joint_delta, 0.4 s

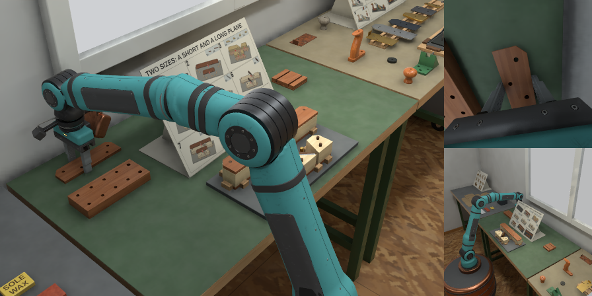R joints 22 19 85 0 75 96, 788 -298 863, 0 0 -100, 88 -47 0, 55. Base. Camera 183 705 1730, 17 -79 -60, -98 -21 -1

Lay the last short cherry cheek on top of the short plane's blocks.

R493456516498528507490
